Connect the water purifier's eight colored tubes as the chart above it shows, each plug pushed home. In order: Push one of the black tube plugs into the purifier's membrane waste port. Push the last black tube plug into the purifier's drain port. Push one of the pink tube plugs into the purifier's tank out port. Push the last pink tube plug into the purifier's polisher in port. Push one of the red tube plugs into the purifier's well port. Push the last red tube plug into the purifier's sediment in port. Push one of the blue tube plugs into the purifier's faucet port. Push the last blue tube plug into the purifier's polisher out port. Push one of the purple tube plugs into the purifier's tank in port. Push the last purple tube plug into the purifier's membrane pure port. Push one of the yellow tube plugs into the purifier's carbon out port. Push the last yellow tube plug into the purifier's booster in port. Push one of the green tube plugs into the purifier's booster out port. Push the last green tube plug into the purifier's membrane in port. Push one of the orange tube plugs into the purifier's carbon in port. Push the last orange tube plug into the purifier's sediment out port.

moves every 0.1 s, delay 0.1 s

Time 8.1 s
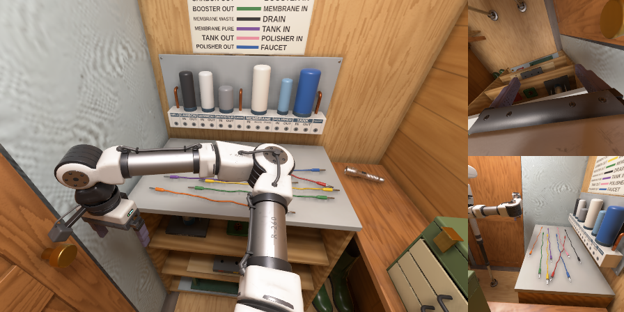C535 R432611322500600500402500519110e520565336 E512536

hold
R500497500
R500490500e500491500
R500483500e500482500
R500480500e500478500
R500482500e500481500
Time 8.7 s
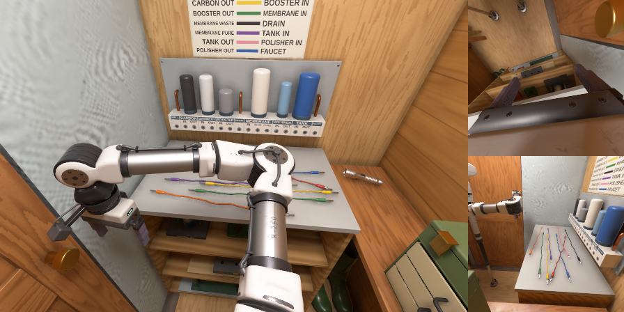C535 R432611322500600500402500519110e520566336 E512536

R500489500e500488500
hold
hold
hold
hold
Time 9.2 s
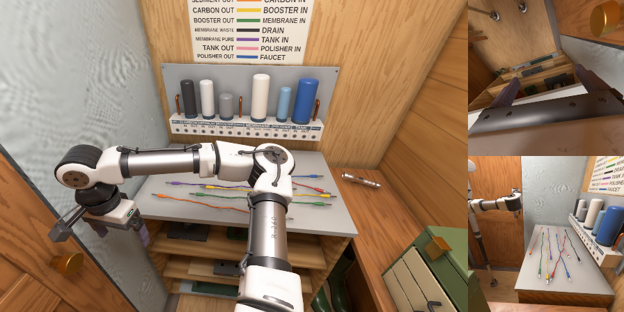C535 R432611322500600500402500519110e520565336 E512536

E498499
E484490
E464476
E451467
E456471
hold
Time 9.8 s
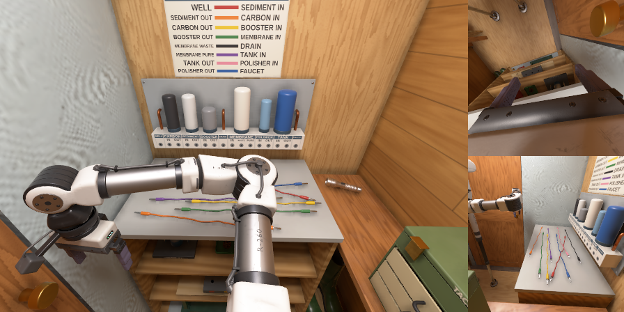C531 R422612312500600500400500508110e508566337 E505532

hold
hold
hold
hold
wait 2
B504502501
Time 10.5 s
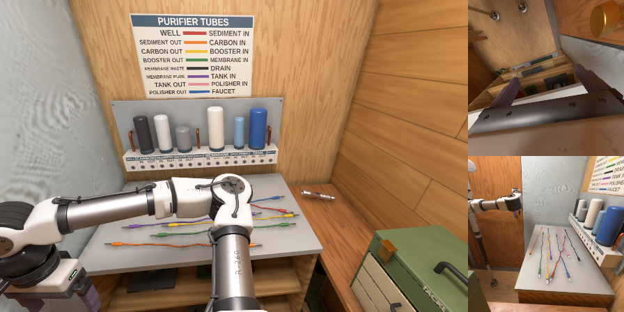C527 R414614304500600500400500499110e498567336 E500528

B511506504
B517510507
B515509506
hold
B501500501
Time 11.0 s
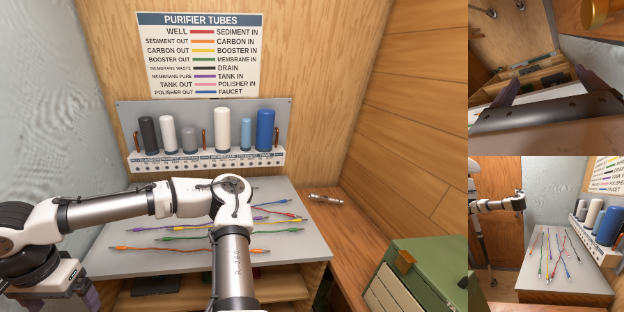C528 R415614304500600500400500499110e499567335 E500528

B500499501
B502501501
B504502501
B505503501
B505503502
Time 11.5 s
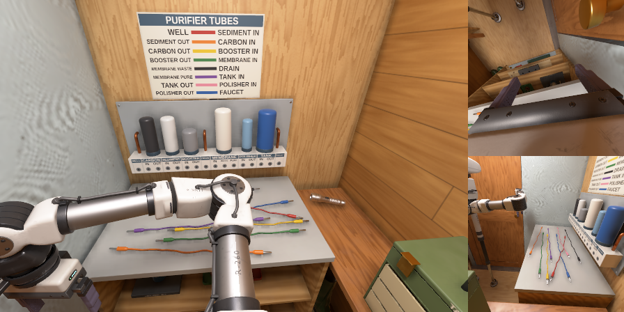C527 R415614304500600500400500499110e498567336 E500528

B506503503
B507503503
B508504503
B508505503
B508505503
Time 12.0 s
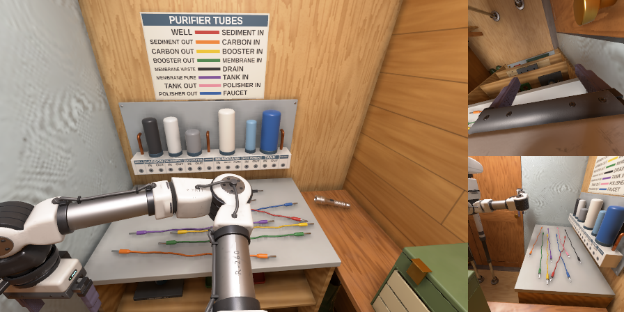C527 R414614304500600500400500499110e499567336 E500528

B508505503
B509505503
B510505504
B510505504
B509505504
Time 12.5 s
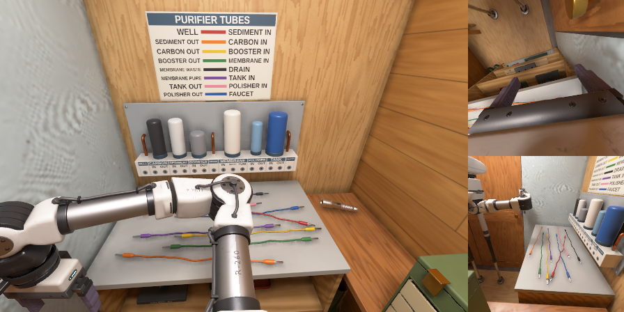C527 R414614304500600500400500499110e499567336 E500528

B509505504
B509505504
B509505503
B509505503
B509505503
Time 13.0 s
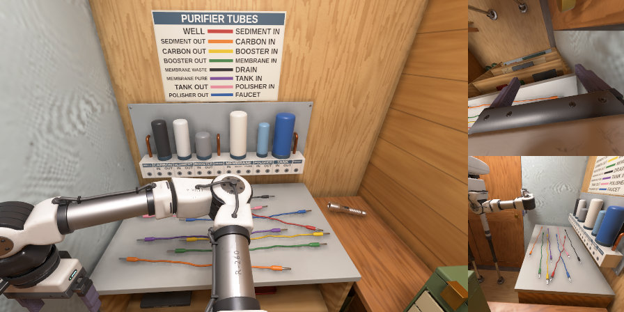C527 R415614304500600500400500499110e499567336 E500528

B508504503
B507504503
B507503503
B506503503
B505503502
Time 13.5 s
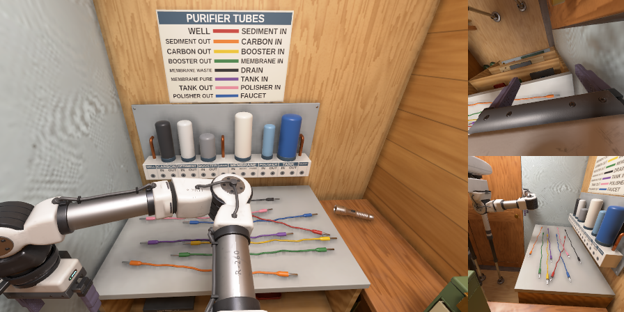C527 R415614304500600500400500499110e499567336 E500528

B505503501
B504502501
B503501501
hold
B501501501
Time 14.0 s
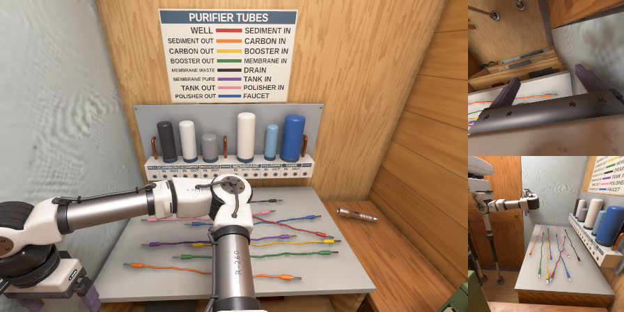C527 R415614304500600500400500499110e498567336 E500528

hold
B501501501
B502501500
B503501501
B503502501
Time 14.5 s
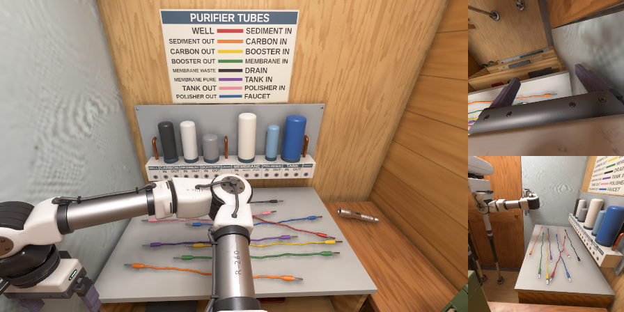C527 R414614304500600500400500499110e498567336 E500528

B504502502
B504502502
B504502502
B504503501
B504502501
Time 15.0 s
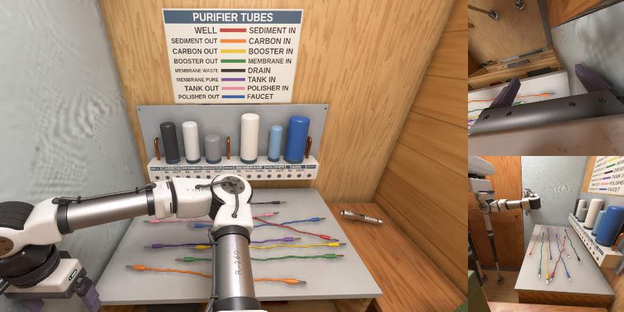C527 R414614304500600500400500499110e498567336 E500528

B504502501
B503502501
B502501501
B502501501
hold
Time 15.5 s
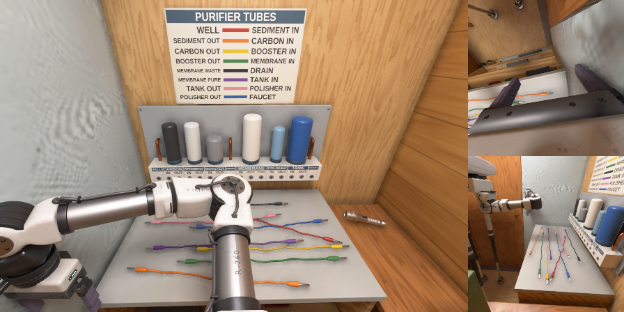C527 R415614304500600500400500499110e499567336 E500528

hold
hold
hold
hold
hold
hold
hold
hold
hold
R500500500
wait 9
R501500502
R503500506500499501500
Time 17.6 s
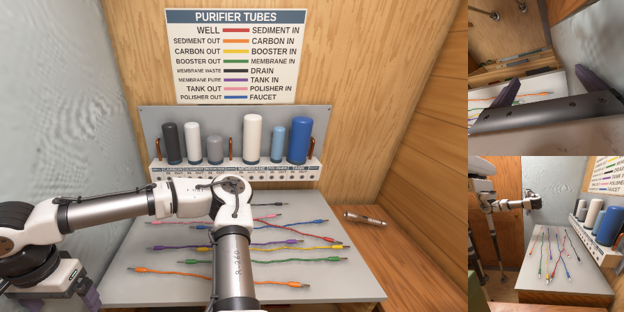C527 R415614304500600500400500499110e498567336 E500528

R506500511499499502500
R509500516499499502500
R512500520499499502500e524503500
R515500523499498503500e527501498
R518500526499497504500e532504497
